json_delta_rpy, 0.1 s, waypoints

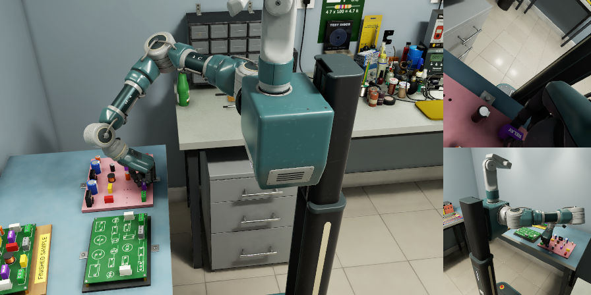R 383 -237 22, 0 0 -100, -100 0 0, 3, tips 15 34 125, 16 59 126, 6 43 74, -10 40 66, -22 39 59. Base. Camera 295 856 885, -12 -82 -56, -99 14 0

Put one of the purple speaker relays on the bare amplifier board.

{"arm": {"position": {"x": 0.3, "y": 0.5, "z": -0.7}, "rotation": {"roll": -0.1, "pitch": -0.1, "yaw": -0.5}, "grip": 0.00, "thumb": {"thumb_x": 0.0, "thumb_y": 5.0, "thumb_z": -2.0}, "index": {"index_x": 1.0, "index_y": -6.0, "index_z": -2.0}, "middle": {"middle_x": -0.1, "middle_y": 0.0, "middle_z": 0.1}, "ring": {"ring_x": -0.1, "ring_y": 0.6, "ring_z": -1.3}, "little": {"little_x": 0.4, "little_y": 0.0, "little_z": -0.1}}, "base": {"forward": -0.2, "left": -0.8, "turn_left": 0.0}}
